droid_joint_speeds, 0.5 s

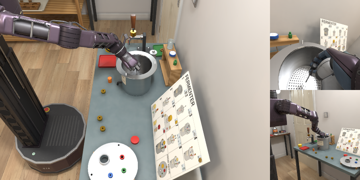R joints 75 2 -123 56 -137 58 -34, 636 -5 900, 32 26 -91, 64 -77 1, 8, tips 12 26 104, 20 45 105, 6 48 105, -9 36 47, -18 35 43. Torso joints 787. Base. Camera 608 -862 1722, 1 65 -76, 100 -1 1

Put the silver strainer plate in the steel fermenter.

[-0.03, -0.05, -0.01, -0.10, 0.02, 0.00, -0.06, 1.00, 0.000, 0.000, 0.000, 0.000, 0.000, 0.000, 0.000, 0.000, 0.000, 0.000, 0.000, 0.000, 0.000, 0.000, 0.000, 0.000, 0.000, 0.000, 0.000]
